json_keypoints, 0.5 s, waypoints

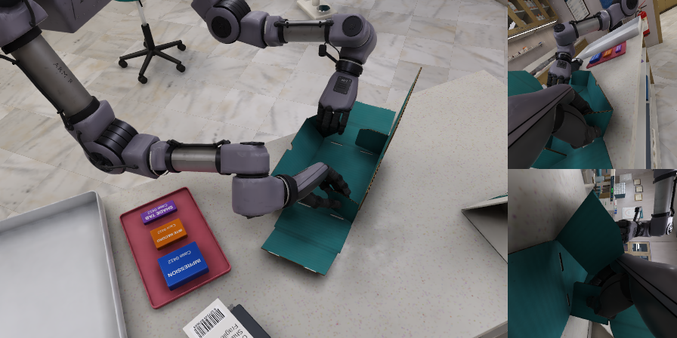R 623 -158 805, 78 7 -62, -1 100 10, 0, tips 11 40 123, 21 54 125, 5 52 125, -11 50 122, -29 49 110. L 552 67 806, -9 -11 -99, 14 98 -13, 0, tips 16 -40 123, 21 -52 125, 5 -52 125, -11 -52 120, -32 -65 109. Base. Camera 649 -668 1487, -25 61 -75, 95 31 -6
{"right": {"points": [529.6, -166.5, 879.7, 623.0, -168.0, 803.7, 622.8, -148.1, 805.7], "thumb": [11.5, 40.0, 122.8], "index": [21.0, 54.0, 125.2], "middle": [5.0, 51.7, 124.6], "ring": [-11.0, 50.2, 121.5], "little": [-28.5, 49.2, 109.6]}, "left": {"points": [562.8, 81.0, 924.6, 553.3, 77.1, 804.6, 550.6, 57.4, 807.1], "thumb": [16.1, -40.0, 123.4], "index": [20.9, -52.2, 124.8], "middle": [5.0, -51.8, 125.0], "ring": [-11.2, -52.0, 120.4], "little": [-31.8, -64.8, 108.8]}, "base": [0.0, 0.0, 0.000]}

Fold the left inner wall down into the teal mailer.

{"right": {"points": [526.0, -165.4, 879.9, 616.1, -165.3, 799.9, 615.8, -145.4, 802.2], "thumb": [18.7, 69.3, 108.2], "index": [20.0, 36.5, 117.1], "middle": [5.0, 43.7, 120.6], "ring": [-11.0, 46.2, 119.5], "little": [-28.7, 49.1, 109.6]}, "left": {"points": [539.4, 83.7, 920.9, 532.5, 78.9, 800.7, 530.4, 59.1, 803.3], "thumb": [17.8, -66.7, 110.4], "index": [19.9, -39.7, 119.1], "middle": [5.0, -42.1, 119.6], "ring": [-11.3, -48.6, 119.0], "little": [-31.6, -64.9, 108.8]}, "base": [-0.2, 0.0, 0.000]}
